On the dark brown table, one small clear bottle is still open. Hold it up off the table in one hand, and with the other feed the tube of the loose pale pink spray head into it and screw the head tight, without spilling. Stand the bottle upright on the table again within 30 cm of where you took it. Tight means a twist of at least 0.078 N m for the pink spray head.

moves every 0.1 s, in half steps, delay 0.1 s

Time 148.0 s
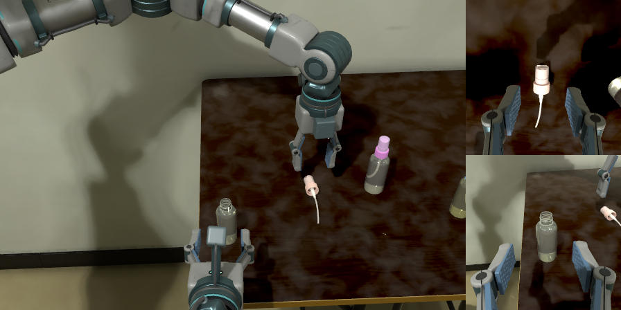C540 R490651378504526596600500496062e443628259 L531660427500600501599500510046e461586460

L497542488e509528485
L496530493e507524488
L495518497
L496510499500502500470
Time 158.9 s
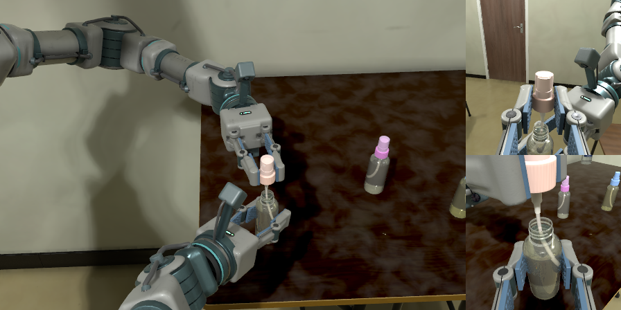C540 R508639381559526577580500439032e458583273 L506620381521491403402500479022e433628485

L498514499
L498506499
hold
L498498499
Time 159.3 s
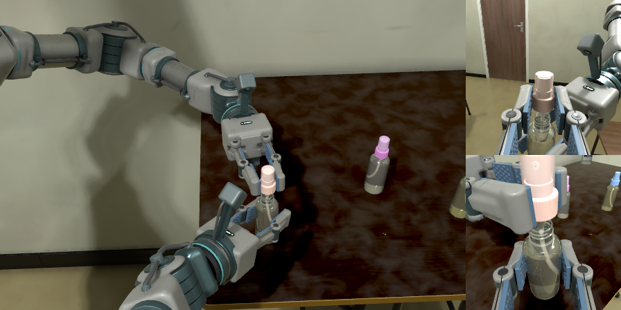C540 R508639381559526577580500439032e458583273 L506623381521491403402501479022e433629485

hold
hold
hold
L498502499
L498506501499500498500
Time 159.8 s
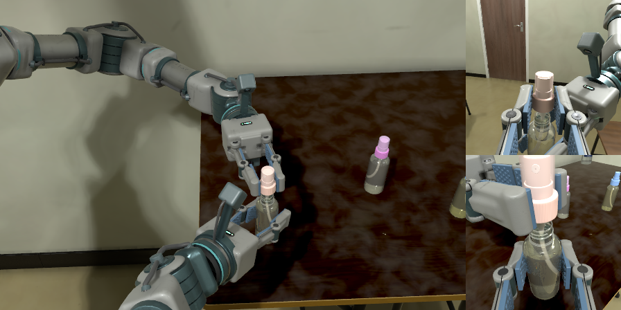C540 R508639381559526577580500439032e458583273 L506624381521492403402501479022e433630485

L498506501
L498506499
L497506497
L497506497
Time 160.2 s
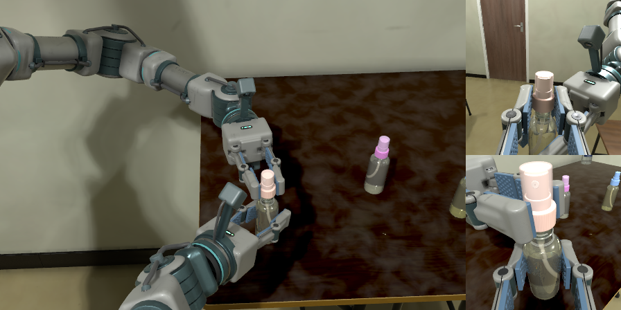C540 R508639381559526577580500439032e458583273 L506626381521491403402501479022e432631485

L498506499
L498504499
hold
L497498497500500500520
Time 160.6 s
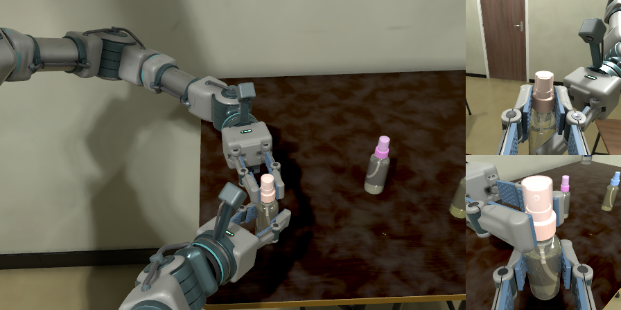C540 R508639381559526577580500439033e458583273 L506627381521491403402501479022e432632484

L498498499
hold
hold
L498496499502500499500
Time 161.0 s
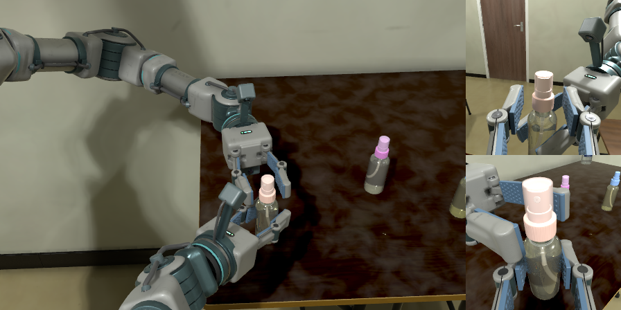C540 R508639381559526577580500439032e458583273 L506627381521491403402501479042e432632484

L498496499509500502500
L497494497517500504500
L497494495526500506500
L497494497533500506500
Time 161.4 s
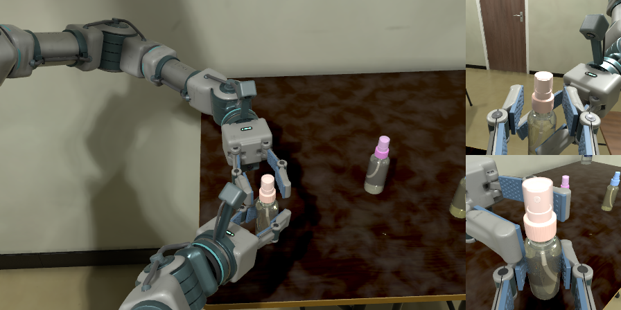C540 R508639381559526577579500439032e458583273 L506627381521503402402501479042e434624487

L499494498535500507500
L498494499535500507500
L498494499537500507500
L497494497537500509500
